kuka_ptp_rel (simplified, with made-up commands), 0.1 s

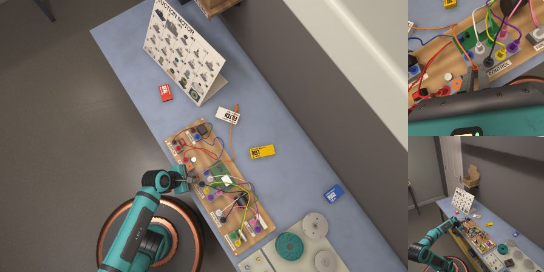R joints -15 -27 139 -42 54 -101, 446 -21 58, 46 -44 -77, -69 -73 0, 11. Base. Camera 387 -119 1268, 19 14 -97, 56 -83 -1

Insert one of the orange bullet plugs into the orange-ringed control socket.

PTP_REL {A1 0.00, A2 0.04, A3 0.11, A4 -0.07, A5 -0.11, A6 0.12}
GRIP(0.0)
